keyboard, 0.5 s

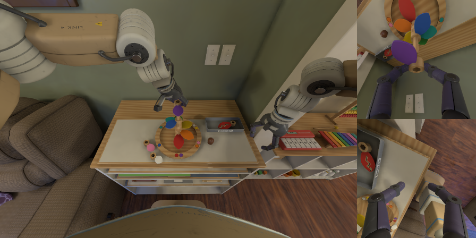R 351 458 274, 0 100 0, 36 0 -93, 50, tips 0 -34 146, 0 33 147. L -4 340 392, 25 87 44, -87 0 48, 25, tips 0 21 145, 0 -21 146. Base. Head 0 49. Camera 634, 0 75 66, 100 0 0

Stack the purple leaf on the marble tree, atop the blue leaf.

L> d2 f22 q1 x15
